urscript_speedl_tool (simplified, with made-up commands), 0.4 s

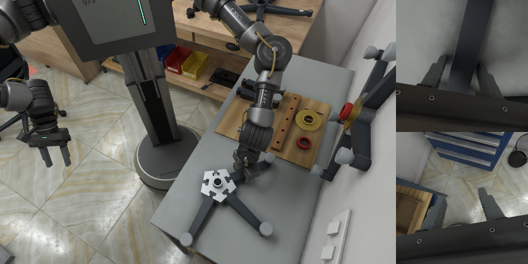R -533 711 360, 2 82 -57, -100 0 -3, 56. L 120 868 366, 0 100 0, 41 0 -91, 54. Camera 884, -6 83 55, 100 7 0

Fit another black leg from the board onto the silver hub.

right: speedl(in_tool([0.000, 0.000, 0.000, 0.00, 0.00, 0.00]), a=5)
right: rq_move(126)
left: speedl(in_tool([0.005, -0.008, -0.104, 0.00, 0.00, 0.02]), a=5)
left: rq_move(129)
